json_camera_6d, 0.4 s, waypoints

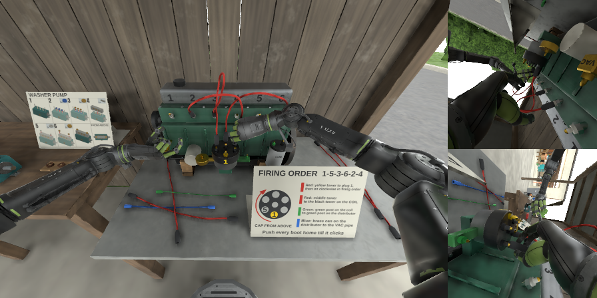R 48 -58 607, -47 0 88, -84 33 -44, 11, tips 19 33 124, 25 62 126, 4 57 126, -10 43 56, -22 42 51. L -196 -49 549, 55 -75 38, -83 -55 10, 68, tips 15 -5 124, 24 -88 125, 6 -88 125, -10 -40 66, -21 -39 60. Base. Head 0 41. Camera 675, 0 -75 -66
{"right": {"position": [0.048, -0.058, 0.607], "rotation": [0.286, 0.946, 0.155, -0.836, 0.325, -0.442], "gripper": 0.011, "thumb": [0.019, 0.033, 0.124], "index": [0.025, 0.062, 0.126], "middle": [0.004, 0.057, 0.126], "ring": [-0.010, 0.043, 0.056], "little": [-0.022, 0.042, 0.051]}, "left": {"position": [-0.196, -0.049, 0.549], "rotation": [-0.134, 0.366, 0.921, -0.827, -0.553, 0.099], "gripper": 0.068, "thumb": [0.015, -0.005, 0.124], "index": [0.024, -0.088, 0.125], "middle": [0.006, -0.088, 0.125], "ring": [-0.010, -0.040, 0.066], "little": [-0.021, -0.039, 0.060]}, "base": [0.000, 0.000, 0.000], "head": [0.000, 0.720]}

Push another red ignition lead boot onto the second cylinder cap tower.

{"right": {"position": [0.048, -0.055, 0.610], "rotation": [0.295, 0.945, 0.142, -0.836, 0.327, -0.440], "gripper": 0.000, "thumb": [0.018, 0.062, 0.112], "index": [0.021, 0.046, 0.120], "middle": [0.005, 0.043, 0.118], "ring": [-0.011, 0.043, 0.056], "little": [-0.022, 0.042, 0.051]}, "left": {"position": [-0.196, -0.049, 0.549], "rotation": [-0.134, 0.366, 0.921, -0.827, -0.553, 0.099], "gripper": 0.068, "thumb": [0.014, -0.004, 0.124], "index": [0.024, -0.088, 0.125], "middle": [0.006, -0.089, 0.125], "ring": [-0.010, -0.040, 0.066], "little": [-0.021, -0.039, 0.060]}, "base": [0.000, 0.000, 0.000], "head": [0.000, 0.721]}
